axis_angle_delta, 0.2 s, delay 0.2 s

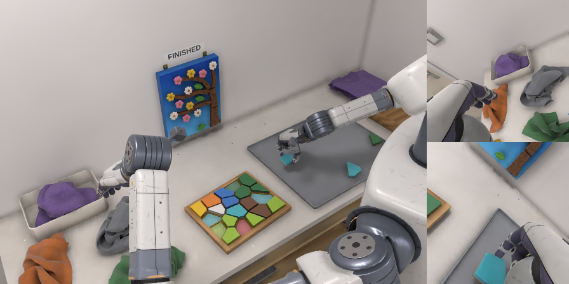R 493 -332 68, 0 0 -100, 97 -23 0, 26, tips 15 19 124, 15 73 125, 6 45 62, -10 43 56, -22 42 51. L 564 284 358, 0 0 -100, -100 0 0, 96, tips 15 12 123, 21 -106 124, 4 -106 125, -12 -107 122, -28 -104 102. Base. Camera 13 650 1028, 49 -59 -63, -79 -61 -5

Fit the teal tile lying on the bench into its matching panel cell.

right position: 2.3 10.7 0.1; rotation: -0.12 -0.47 0.88 0.1; gripper: 1.0; thumb: 0.1 1.1 -0.2; index: 0.1 -1.2 -0.2; middle: 0.0 0.0 0.0; ring: 0.0 -0.1 0.0; little: 0.1 -0.1 0.1
left position: 0.0 0.0 0.0; rotation: -0.99 0.00 -0.16 0.1
base: 0.0 0.0 0.0
